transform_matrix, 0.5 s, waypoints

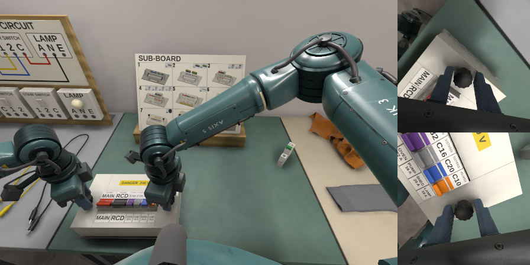R 348 38 85, 0 0 -100, 94 -33 0, 33. L 378 258 86, 0 0 -100, 93 38 0, 33. Base. Head -7 43. Camera 112 -10 539, 73 -9 -68, -13 -99 0
right matrix: 0.330 0.944 0.003 0.348 0.944 -0.330 0.000 0.038 0.001 0.003 -1.000 0.085; gripper: 0.033
left matrix: -0.380 0.925 0.000 0.378 0.925 0.380 0.000 0.258 0.000 0.000 -1.000 0.086; gripper: 0.033
base: 0.000 0.000 0.000
head: -0.126 0.749

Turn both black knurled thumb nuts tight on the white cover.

right matrix: -0.707 0.708 -0.006 0.348 0.708 0.707 -0.003 0.038 0.002 -0.006 -1.000 0.085
left matrix: -0.998 0.062 0.003 0.378 0.062 0.998 0.003 0.258 -0.003 0.003 -1.000 0.086
head: -0.128 0.749
